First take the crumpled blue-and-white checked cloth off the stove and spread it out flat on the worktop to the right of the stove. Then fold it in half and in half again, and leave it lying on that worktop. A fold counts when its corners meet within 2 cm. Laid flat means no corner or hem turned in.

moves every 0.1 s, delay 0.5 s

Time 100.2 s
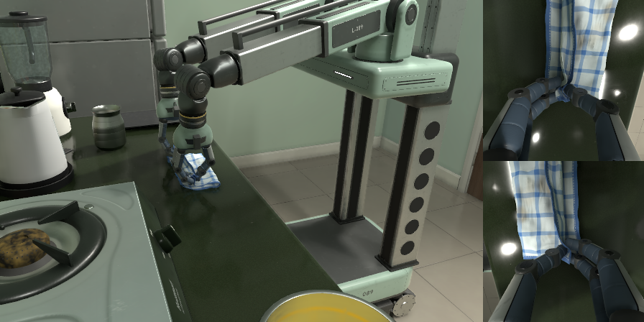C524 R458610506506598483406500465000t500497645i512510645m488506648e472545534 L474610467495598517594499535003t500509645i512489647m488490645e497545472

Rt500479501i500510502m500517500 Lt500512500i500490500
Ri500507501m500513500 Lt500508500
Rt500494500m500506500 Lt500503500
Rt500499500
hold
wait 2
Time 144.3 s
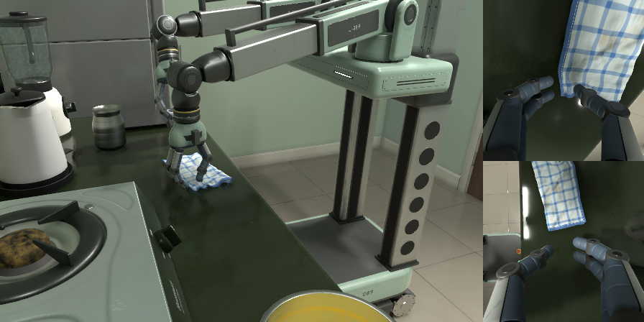C524 R457588525515590459406500466028t500477645i512522647m488522647e468531564 L473610463501600501580499560027t500523646i512478646m488479647e493544477

Lt500495499i500504499m500504499
Lt500502501i500501501m500499501
hold
Li500499501
L501499499499498501500
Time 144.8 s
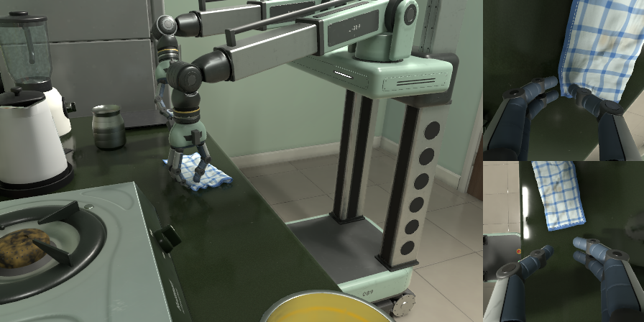C524 R457588525515590459406500466028t500477645i512522647m488522647e468531564 L473610463501600501580499560011t500514645i512485646m488487646e493544477

L502500497498495502500
L503501495498492502500
L503503494498491502500
L503505495498493502500
L502506497
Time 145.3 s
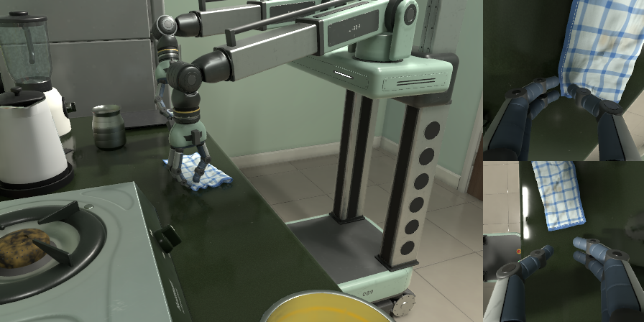C524 R457588525515590459406500466028t500477645i512522647m488522647e468531564 L473610463501600501580499561012t500515646i512486647m488486647e493544477

L501506499
hold
hold
hold
hold
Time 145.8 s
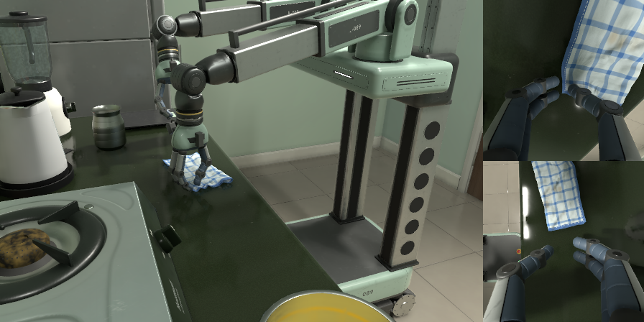C524 R457588525515590459406500466028t500477645i512522647m488522647e468531564 L474611461498600498574503568012t500515646i512486647m488486647e495546477

hold
L500501500
L500503500
hold
L501503500
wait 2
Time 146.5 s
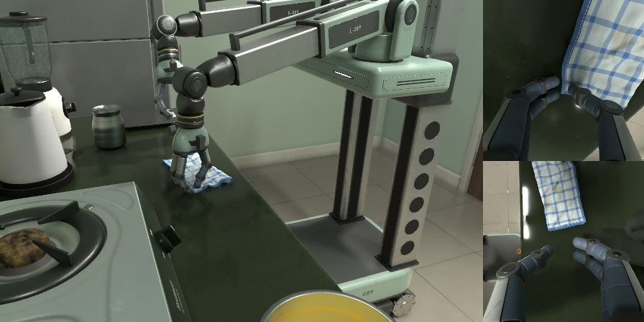C524 R457588525515590459406500466028t500477645i512522647m488522647e468531564 L474612461498600498573503568012t500515646i512486647m488486647e495547477

L500502500
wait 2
Lt500496501i500505500m500506500
L501502501
L502501502i500505500
L503502503t500495500i500506499m500506499
L503501503t500495500i500505500m500506500
L503501503i500505500m500506500
L503501503t500496500i500505500m500505500
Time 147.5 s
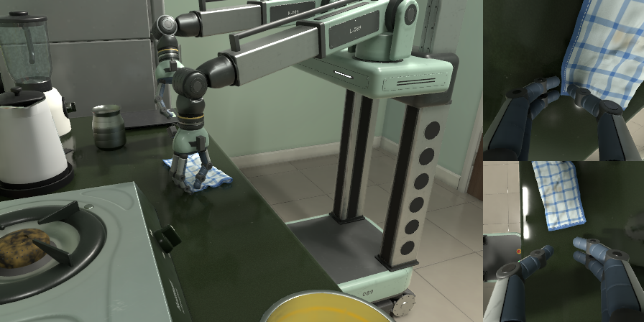C524 R457588525515590459406500466028t500477645i512522647m488522647e468531564 L474613461498600498573503568005t500512645i512489647m488490647e495547477

L503502503t500496500i500506499m500505499
L503502503t500497500i500504499m500502499
Lt500496498i500505498m500506498
Lt500492496i500508496m500509496
Lt500490494i500510495m500511495
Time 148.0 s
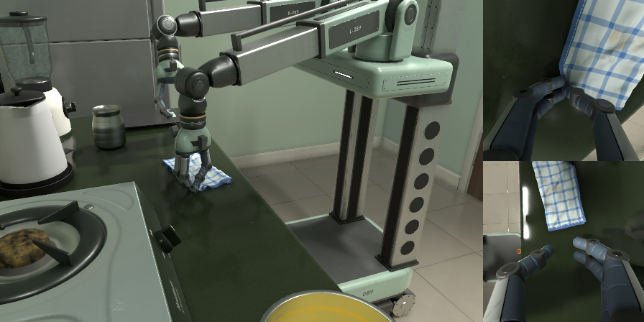C524 R457588525515590459406500466028t500477645i512522647m488522647e468531564 L475613462498600498573503568000t500505645i512494647m488496647e496547478

Lt500490495
hold
hold
L500498500
L500496501
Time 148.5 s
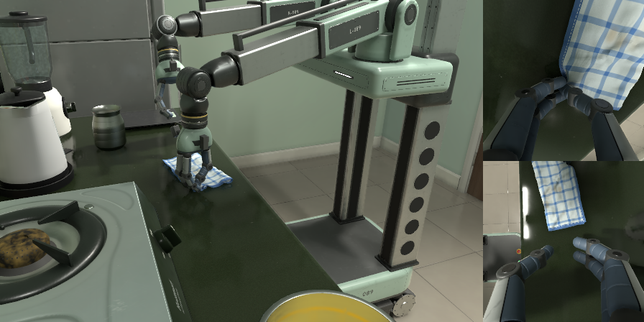C524 R457588525515590459406500466028t500477645i512522647m488522647e468531564 L475613463497600498573503568000t500502644i512496647m488500646e497547478

L501492501
L501489502t500492496i500507497
L502487502
L502486502
hold
L501493501
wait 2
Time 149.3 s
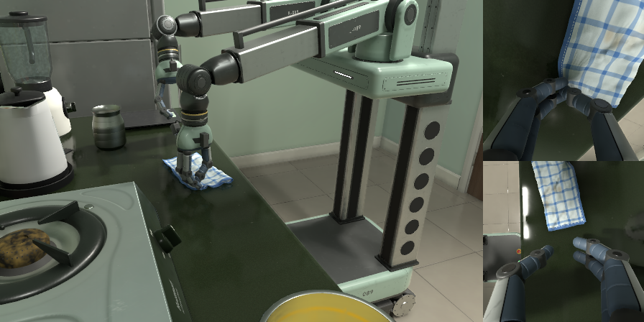C524 R457588525515590459406500466028t500477645i512522647m488522647e468531564 L476610463498600498573503568000t500501644i512499646m488500646e497545479

hold
L500496501
L501493501
L501490501
L501489501
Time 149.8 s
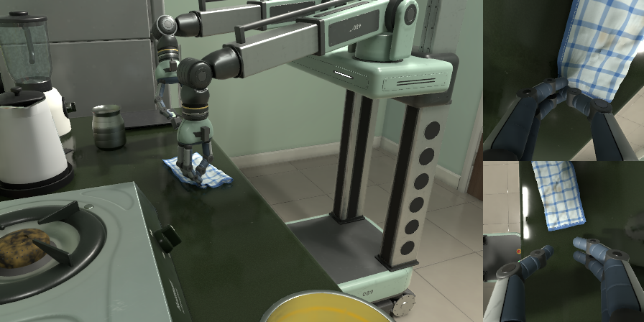C524 R457588525515590459406500466028t500477645i512522647m488522647e468531564 L476608463498600498573503568000t500501644i512499646m488500646e498543479

hold
hold
hold
hold
L503498505501503496500
L505499510502507493500
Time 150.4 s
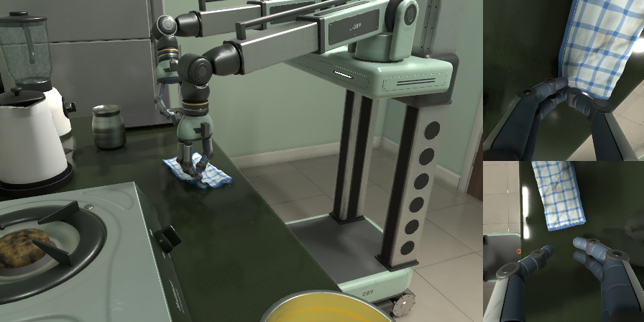C524 R457588525515590459406500466028t500477645i512522647m488522647e468531564 L476605464498600498573503568000t500501644i512499646m488500646e498540479

L507501513503510490500
L506504513503511489500
L503509509504508490500
L499513504504505492500
L497515500504502493500
L496515498504500494500
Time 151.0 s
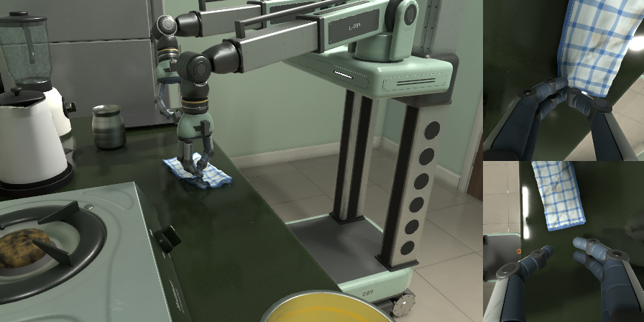C524 R457588525515590459406500466028t500477645i512522647m488522647e468531564 L477605465502600499576499565000t500501644i512499646m488500646e496540480

L497511498
hold
hold
hold
hold
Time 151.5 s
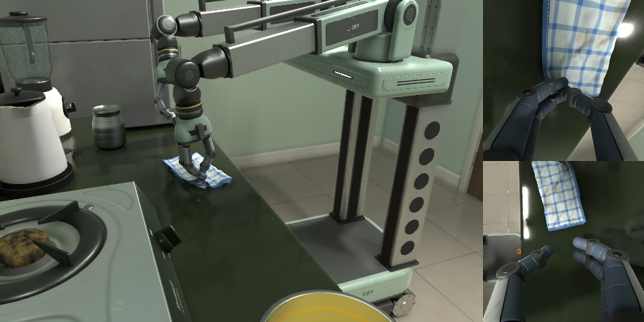C524 R457588525515590459406500466028t500477645i512522647m488522647e468531564 L478609468514599503580487558000t500501644i512499646m488500646e490545479

hold
L501493502499498502500
L502487504499496504500
L502481505499494506500
L503479507499493507500
L503480509498491508500
L503482513497489508500
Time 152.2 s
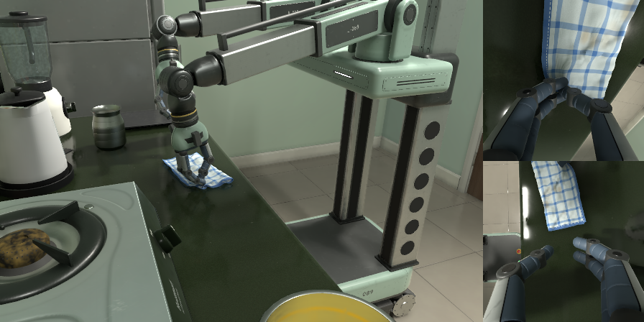C524 R457588525515590459406500466028t500477645i512522647m488522647e468531564 L478611467516598505580484558000t500501644i512499646m488500646e488546478

L504488516496488507500
L503493520496487506500
L503501521496487504500
L502506520497488503500
L502510518498490502500
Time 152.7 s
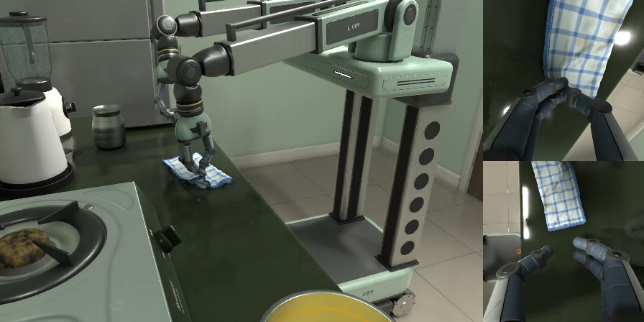C524 R457588525515590459406500466028t500477645i512522647m488522647e468531564 L478605470508600505575491565000t500501644i512499646m488500646e495540481

L501511515499492501500
hold
L500505506500497500500
hold
hold
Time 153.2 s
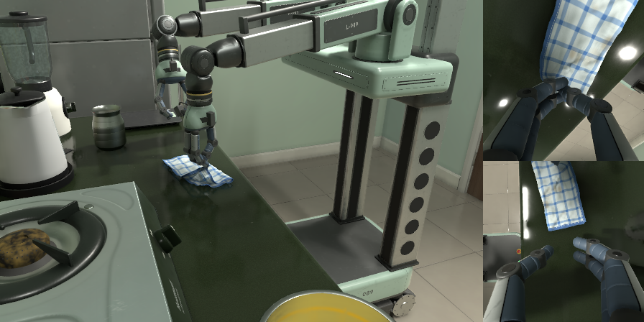C524 R457588525515590459406500466028t500477645i512522647m488522647e468531564 L479604477500600500564500577000t500501644i512499646m488500646e500540491

hold
hold
L500501503
L501504506
L501506508
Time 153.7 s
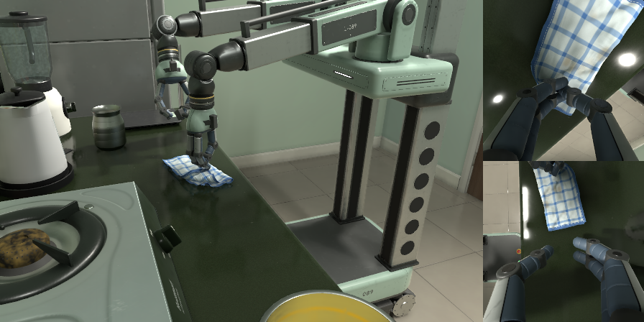C524 R457588525515590459406500466028t500477645i512522647m488522647e468531564 L479607480500600500559500581000t500501644i512499646m488500646e501542493

L501506508
L501504506
hold
hold
hold
Lt500493496i500506497m500507496
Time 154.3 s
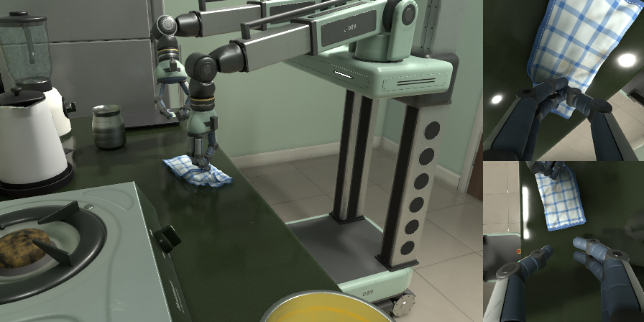C524 R457588525515590459406500466028t500477645i512522647m488522647e468531564 L480609482500600500559500581000t500501644i512499646m488500646e501543495

Lt500500499i500499499m500500499
Lt500514501i500487501m500486500
Lt500521502i500483501m500477501
Lt500522502i500482501m500479501
Lt500515501i500485501m500484501
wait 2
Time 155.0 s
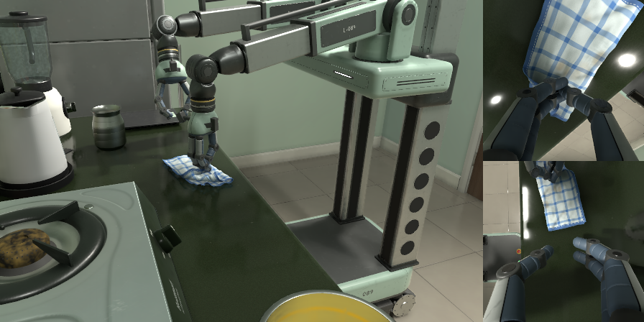C524 R457588525515590459406500466028t500477645i512522647m488522647e468531564 L480609483500600500559500581000t500502644i512498645m488499646e501544495

hold
hold
hold
hold
hold
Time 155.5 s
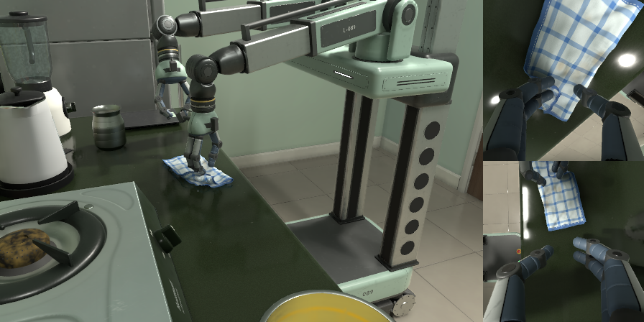C524 R457588525515590459406500466028t500477645i512522647m488522647e468531564 L480609483500600500559500581031t500525645i512477647m488476647e501544495

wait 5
L500498500
L500491501
L501483501501500500500
L503479495
L506480488
L508486480
L509491475
L509494474
L509496475
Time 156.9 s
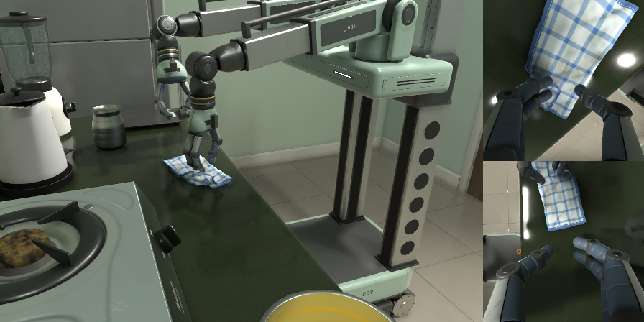C524 R457588525515590459406500466028t500477645i512522647m488522647e468531564 L480606482500600500559500581033t500525645i512476647m488475647e501541495

L507497482
hold
hold
hold
hold
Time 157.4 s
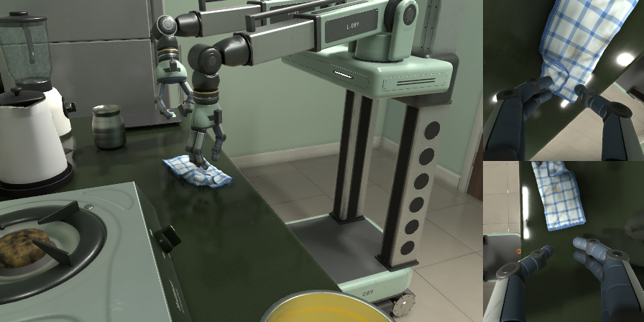C524 R457588525515590459406500466028t500477645i512522647m488522647e468531564 L483602474500600501559499581033t500525645i512476647m488475647e504537487

L500504500499501499500t500502500i500498500m500498500
L501509500497501499500
L502514500496501498500t500502500i500498500
L503516500496501498500
L503516500496502498500
L503517500496502499500
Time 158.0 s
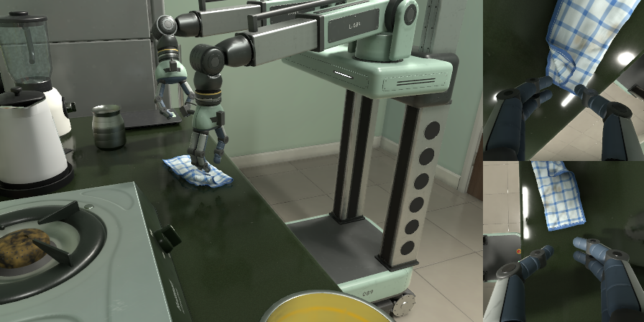C524 R457588525515590459406500466028t500477645i512522647m488522647e468531564 L484602471500600500559500581033t500526645i512476647m488475647e504537485

L503516499496502499500
L503514499497501499500
L502510500498501499500
hold
hold
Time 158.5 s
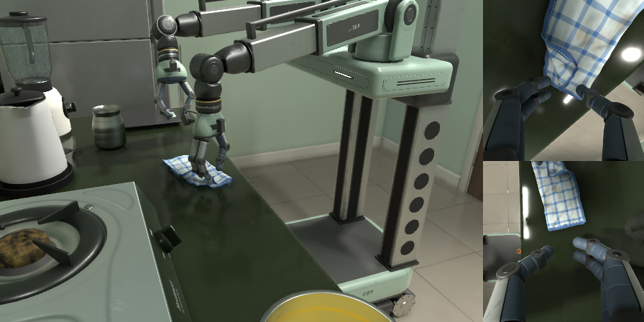C524 R457588525515590459406500466028t500477645i512522647m488522647e468531564 L485608471502600495561502580037t500527645i512474647m488473647e504543487

hold
hold
L500500500
L500502500
L500503500
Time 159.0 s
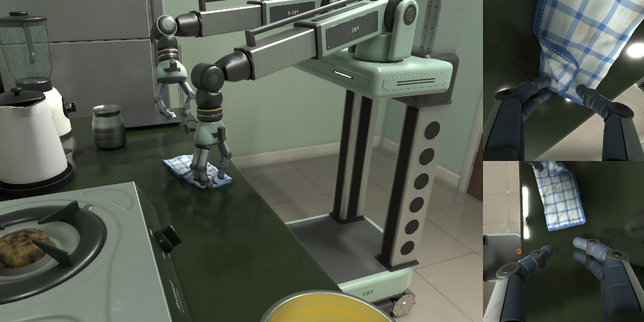C524 R457588525515590459406500466028t500477645i512522647m488522647e468531564 L486612470503600493562504579037t500527645i512474647m488473647e504546488

L500504500
hold
L500503500
L500502500
Lt500501501
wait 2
Lt500514501i500487500m500488500
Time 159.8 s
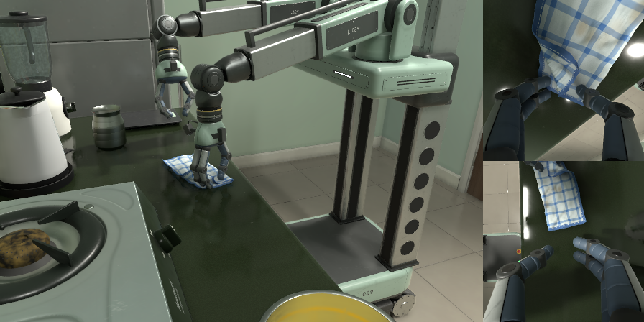C524 R457588525515590459406500466028t500477645i512522647m488522647e468531564 L486613470504600493562503579036t500527645i512474647m488473647e504547488

L501502501500501500500t500519501i500486500m500487500
L502502502500502499500t500521500i500488500
L503502503500503499500t500517499m500494499
L504502503500504500500t500512499
L504501503500504500500
L504501503500504500500t500502500
L504501503500504500500t500499501
L504502503500504500500t500496501
L504502503500504500500t500495501i500502500
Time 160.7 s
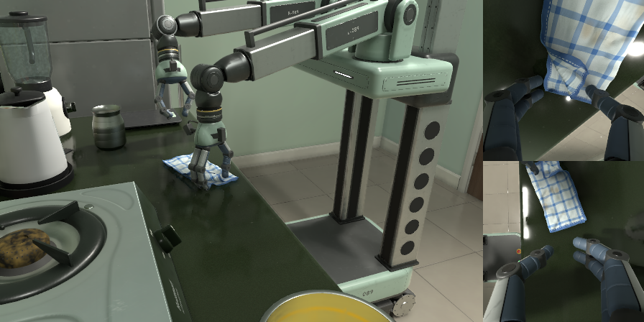C524 R457588525515590459406500466028t500477645i512522647m488522647e468531564 L486613471505600493563502577068t500546645i512461647m488461647e504547488

L504502502t500494501
Lt500494500
L502502500499501500500t500494500
Lt500495500
Lt500495500
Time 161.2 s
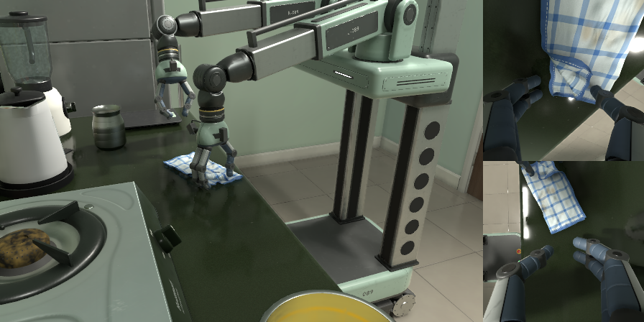C524 R457588525515590459406500466028t500477645i512522647m488522647e468531564 L487613472504600493567502574071t500548645i512459647m488460646e506547489

hold
Lt500496500
Lt500496501
hold
L500499500499500502500t500487500i500512500m500512500
L501499500496500507500
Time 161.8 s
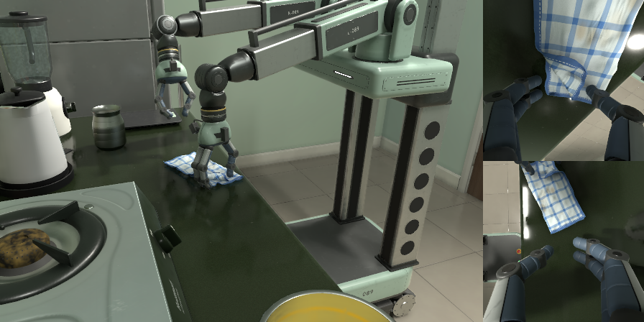C524 R457588525515590459406500466028t500477645i512522647m488522647e468531564 L488613472504600493569502573063t500541645i512460647m488460646e506547490

L500499500495500509500t500488500i500512500m500512500
L499499499495500508500t500493499i500506499m500505500
L497500498496499506500t500481494i500515496m500514496
L496501497498498503500t500471488i500523492m500523493
L496501497499497502500t500477491i500519494m500519494
L496500497t500491498i500510498m500510498
L495499497499498500500t500503504i500500502m500500502
L495499497499498500500t500507506i500497503m500497503
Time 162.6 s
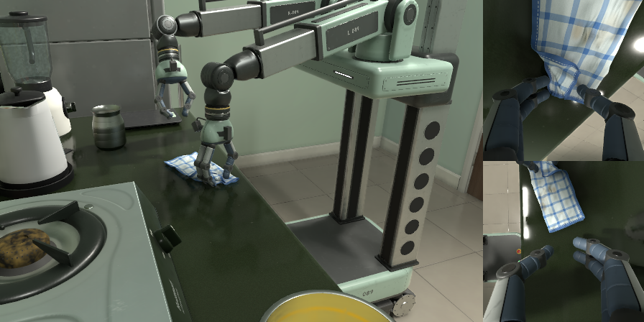C524 R457588525515590459406500466028t500477645i512522647m488522647e468531564 L488612472497599489568510572037t500527645i512473647m488472646e510546492

L495499498500497500500t500507505i500496503m500496503
L495500498500497500500
L496500498t500504502i500498502m500497502
Lt500503502i500498502
Lm500498501
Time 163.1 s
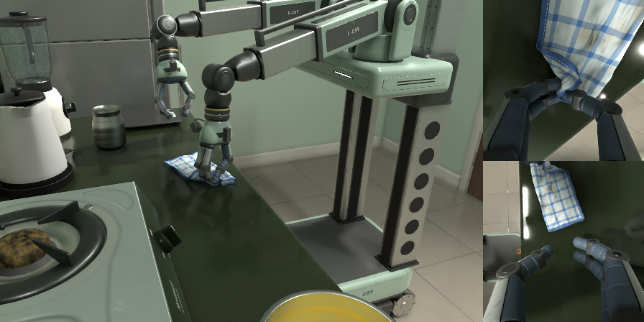C524 R457588525515590459406500466028t500477645i512522647m488522647e468531564 L486613470495599488566512574000t500506639i512491642m488490642e509547492

Lt500502502
Lt500502501
hold
hold
L500498501t500503501i500499500m500499501
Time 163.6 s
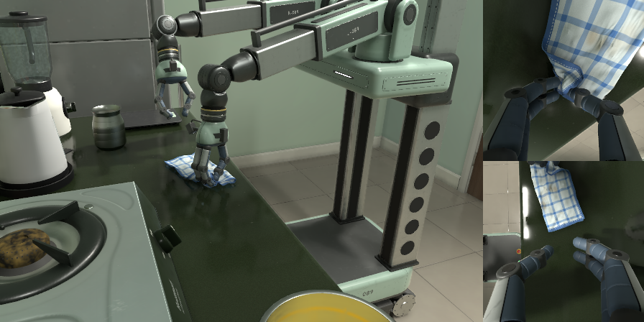C524 R457588525515590459406500466028t500477645i512522647m488522647e468531564 L485613470496599487564512576009t500513644i512486646m488486645e508547491

L500495501t500508501i500494500m500494501
L501494502t500513502i500489501m500490501
L502494502t500513501i500488500m500489500
L503495504
L503496504
L504497505
L504496505
L503494505
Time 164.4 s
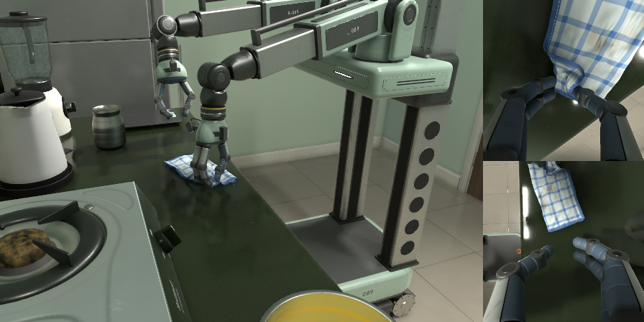C524 R457588525515590459406500466028t500477645i512522647m488522647e468531564 L485611470496599487564512576029t500524646i512477647m488477647e508546491

L502492503
L501490501
L500489500
L499491499
hold
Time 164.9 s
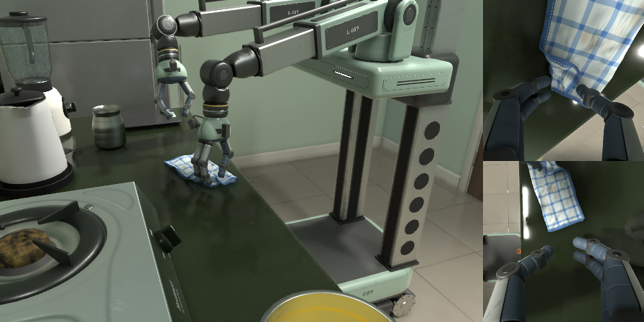C524 R457588525515590459406500466028t500477645i512522647m488522647e468531564 L486610471496599487564512576038t500528646i512473646m488473646e509545493

hold
hold
hold
L503501501502497496500
L505503501504494492500
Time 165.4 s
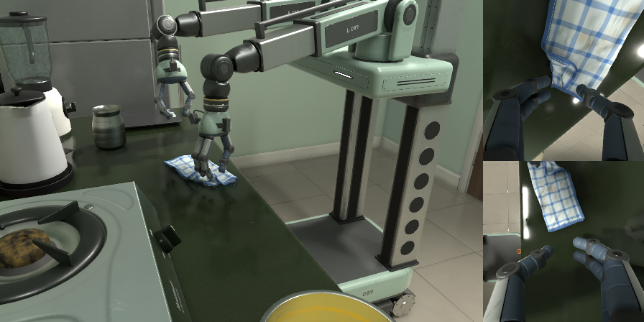C524 R457588525515590459406500466028t500477645i512522647m488522647e468531564 L486607472496599487564512576038t500528646i512473646m488473646e509542493

L506505501506491488500
L506505501507491487500
L506505503505493489500
L506506504
L505507504500498496500
L503507503
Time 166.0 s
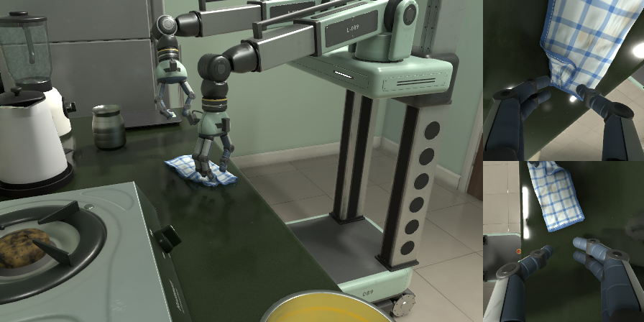C524 R457588525515590459406500466028t500477645i512522647m488522647e468531564 L487608472503600490561506579038t500528646i512473646m488473646e506542491

L501505502
L500503501500500499500
hold
hold
hold
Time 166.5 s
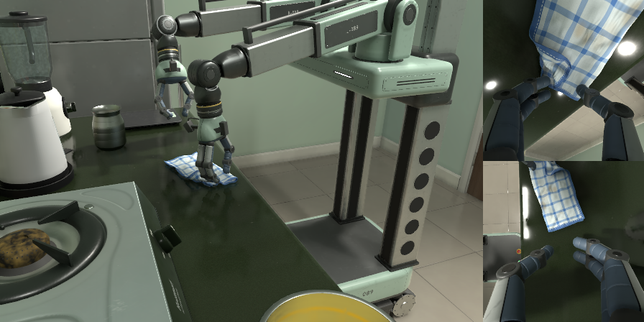C524 R457588525515590459406500466028t500477645i512522647m488522647e468531564 L490610473513599495556497583038t500528646i512473646m488473646e502545489

hold
L501502500
L501505500
L501507500
L501507500
L501507501
L501505501
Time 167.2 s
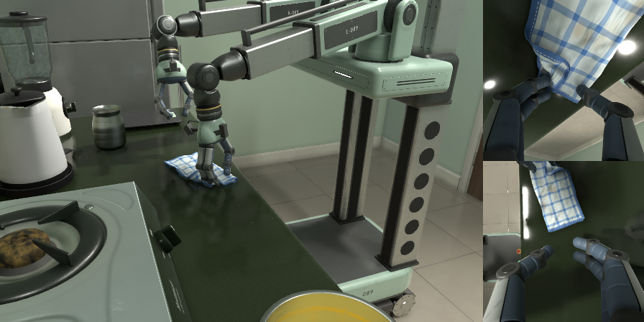C524 R457588525515590459406500466028t500477645i512522647m488522647e468531564 L490611473514599495556496583038t500528646i512473646m488473646e502546490

L501504501i500499502
L501503501
Li500499503
hold
hold
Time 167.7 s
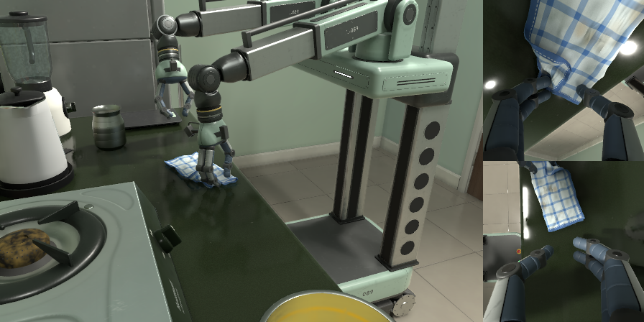C524 R457588525515590459406500466028t500477645i512522647m488522647e468531564 L490613473513599494556498583037t500528646i512474645m488473646e502547490

hold
L502505502500501499500t500506500i500492502m500494500
L503505502499502500500t500508500i500489502m500492500
L503505503499504500500i500487502m500493500
L503505503i500487502
L503504502500504499500i500487502
L503504502501504499500i500487502
hold
